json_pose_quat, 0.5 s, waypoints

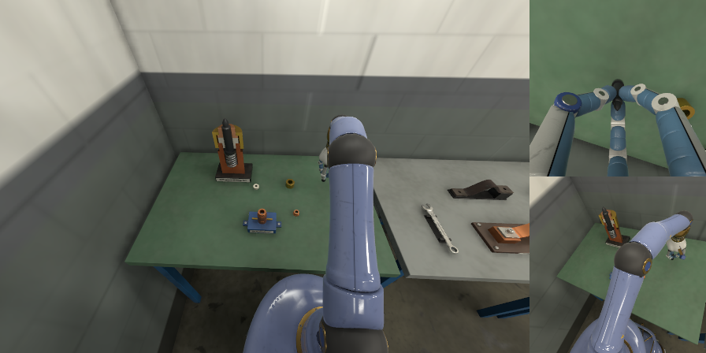R 640 -85 82, 0 0 -100, 0 100 0, 6, tips 0 -11 146, 9 5 146, -10 6 146. Base. Camera 20 154 724, 68 3 -73, 4 -100 0
{"arm": {"position": [0.640, -0.085, 0.082], "rotation": [0.001, -0.001, 1.000, -0.002], "gripper": 0.006, "thumb": [0.000, -0.011, 0.146], "index": [0.009, 0.005, 0.146], "middle": [-0.010, 0.006, 0.146]}, "base": [0.000, 0.000, 0.000]}

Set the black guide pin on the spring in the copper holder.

{"arm": {"position": [0.569, 0.006, 0.112], "rotation": [-0.002, -0.001, 1.000, -0.001], "gripper": 0.008, "thumb": [0.000, 0.007, 0.135], "index": [-0.013, -0.008, 0.129], "middle": [0.012, -0.007, 0.130]}}
